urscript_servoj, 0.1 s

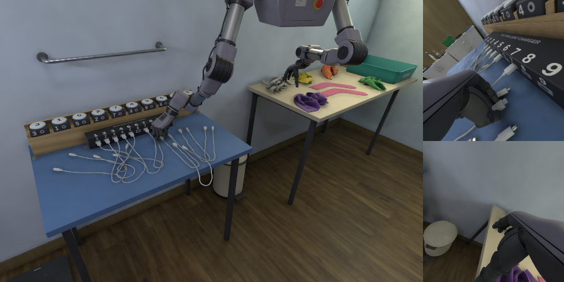R joints -52 -8 136 0 -47 -8, 190 -250 205, 0 0 -100, 100 0 0, 96, tips 15 -12 123, 26 105 124, 5 106 125, -16 106 122, -40 102 103. L joints -28 24 72 -16 -56 120, 139 567 15, 0 0 -100, 17 -99 0, 14, tips 15 -30 125, 22 -60 125, 5 -59 125, -11 -40 66, -27 -38 60. Torso joints 641. Base. Camera -955 790 695, 77 -36 -54, -40 -92 4
servoj([-0.9073, -0.1373, 2.3705, -0.0026, -0.8174, -0.1361]) # right
rq_move(0) # right
set_thumb([0.015, -0.012, 0.123]) # right
set_index([0.026, 0.105, 0.124]) # right
set_middle([0.005, 0.106, 0.125]) # right
set_ring([-0.016, 0.106, 0.122]) # right
set_little([-0.040, 0.102, 0.103]) # right
servoj([-0.4844, 0.4178, 1.2553, -0.2852, -0.9791, 2.0908]) # left
rq_move(218) # left
set_thumb([0.015, -0.030, 0.125]) # left
set_index([0.022, -0.060, 0.125]) # left
set_middle([0.005, -0.059, 0.125]) # left
set_ring([-0.011, -0.040, 0.066]) # left
set_little([-0.027, -0.038, 0.060]) # left
set_torso([0.641])
set_base([0.000, 0.000, 0.0000])

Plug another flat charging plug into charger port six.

servoj([-0.9084, -0.1376, 2.3718, -0.0024, -0.8178, -0.1363]) # right
servoj([-0.4836, 0.4161, 1.2545, -0.2846, -0.9804, 2.0900]) # left
rq_move(255) # left
set_thumb([0.019, -0.067, 0.108]) # left
set_index([0.021, -0.042, 0.118]) # left
set_middle([0.005, -0.046, 0.117]) # left
set_ring([-0.011, -0.040, 0.063]) # left
set_little([-0.027, -0.038, 0.057]) # left
